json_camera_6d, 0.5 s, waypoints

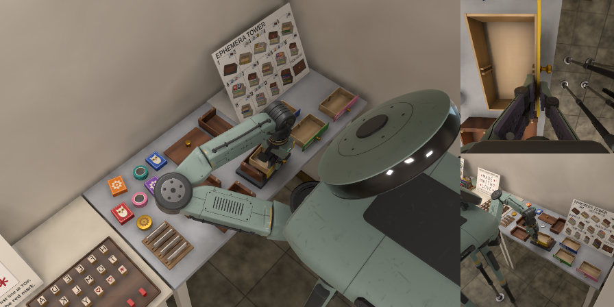R 148 32 1352, 4 55 84, 78 50 -37, 6. Base. Camera 2005, 0 -59 -81
{"arm": {"position": [0.148, 0.032, 1.352], "rotation": [0.623, -0.670, 0.403, 0.781, 0.504, -0.370], "gripper": 0.006}, "base": [0.000, 0.000, 0.000]}

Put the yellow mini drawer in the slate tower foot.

{"arm": {"position": [0.146, 0.042, 1.362], "rotation": [0.623, -0.671, 0.402, 0.781, 0.504, -0.369], "gripper": 0.000}, "base": [0.000, 0.000, 0.000]}
